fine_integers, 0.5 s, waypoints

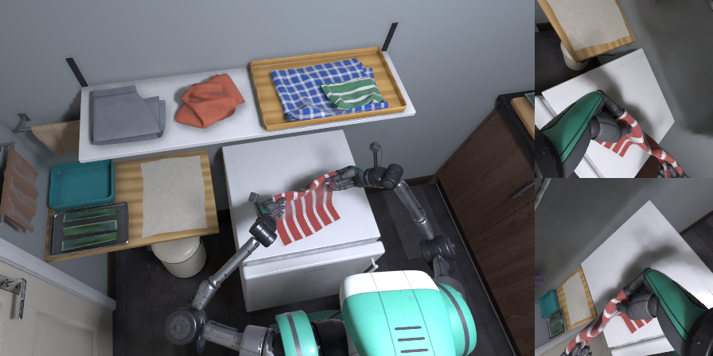R 559 -43 231, 5 93 -36, 65 -31 -70, 0, tips 15 39 125, 22 50 125, 4 49 126, -13 47 121, -28 49 109. L 511 141 231, 49 -80 -35, -42 -57 70, 0, tips 15 -39 125, 22 -51 126, 4 -48 126, -12 -47 122, -28 -49 109. Base. Camera 18 328 1360, 45 -12 -88, -19 -98 4
55941,-4323,23133,-18659,-6506,-5169,0,1534,3905,12536,2236,4962,12548,363,4882,12600,-1283,4742,12120,-2785,4898,10926,51079,14111,23050,20218,-1692,8328,0,1519,-3871,12520,2184,-5134,12599,423,-4794,12601,-1237,-4677,12166,-2784,-4864,10949,0,0,0

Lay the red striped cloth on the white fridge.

64156,-2220,14825,-18786,-6327,-4829,0,1594,5391,12035,2069,4148,12241,445,4469,12377,-1279,4766,12158,-2776,4972,10925,59383,16228,14558,20263,-1479,7929,0,1637,-5200,12073,2068,-4313,12291,460,-4433,12441,-1237,-4748,12165,-2782,-4860,10949,-2,-21,-1
